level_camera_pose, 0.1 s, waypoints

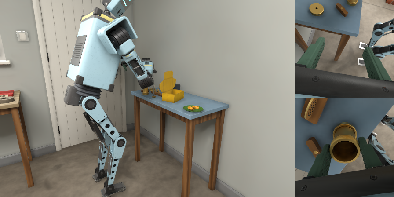R -17 319 1499, -1 100 -2, -21 -2 -98, 49. L -182 204 1776, 43 64 -63, -83 -1 -56, 70. Base. Camera 1140, 0 28 96, 100 0 0
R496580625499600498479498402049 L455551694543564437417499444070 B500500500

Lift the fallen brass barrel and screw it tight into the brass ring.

R496581625500600498435499424040 L455551694543564436417499444070
